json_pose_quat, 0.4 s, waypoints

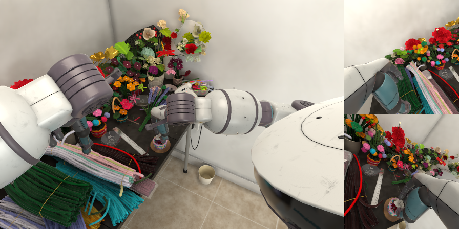R 691 79 66, 1 0 -100, 100 9 1, 24, tips 21 36 153, 30 82 155, 6 79 154. L 538 351 283, 0 0 -100, -64 -77 0, 71, tips 21 -12 153, 30 -103 155, 5 -103 155. Camera 89 227 750, 70 -22 -68, -29 -96 1
{"right": {"position": [0.691, 0.079, 0.066], "rotation": [0.005, 0.675, 0.738, 0.003], "gripper": 0.024, "thumb": [0.021, 0.036, 0.153], "index": [0.030, 0.082, 0.155], "middle": [0.006, 0.079, 0.154]}, "left": {"position": [0.538, 0.351, 0.283], "rotation": [0.001, 0.940, -0.341, 0.000], "gripper": 0.071, "thumb": [0.021, -0.012, 0.153], "index": [0.030, -0.103, 0.155], "middle": [0.005, -0.103, 0.155]}}

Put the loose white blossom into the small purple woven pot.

{"right": {"position": [0.692, 0.079, 0.059], "gripper": 0.025, "thumb": [0.022, 0.036, 0.153], "index": [0.030, 0.081, 0.154]}, "left": {"thumb": [0.022, -0.012, 0.153], "middle": [0.005, -0.104, 0.154]}}
